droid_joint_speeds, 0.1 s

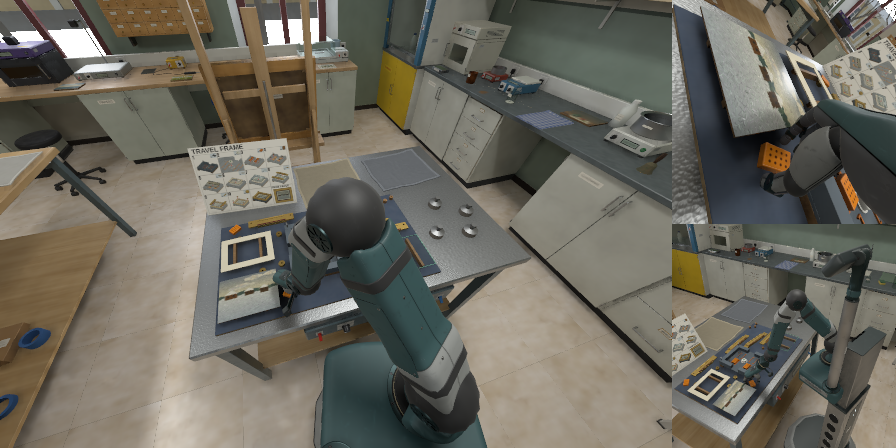R joints -48 34 132 -24 -6, 356 349 28, 6 -4 -100, 60 80 0, 30, tips 15 15 124, 15 78 126, 7 44 74. Torso joints 690. Base. Head 1 49. Camera 18 175 779, 65 1 -76, 2 -100 0

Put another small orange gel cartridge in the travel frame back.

[0.00, 0.01, -0.02, 0.00, 0.00, 0.74, 0.009, 0.052, 0.000, 0.000, -0.059, 0.000, 0.000, 0.000, 0.000, 0.000, 0.000, 0.000, 0.00, 0.00, 0.00]
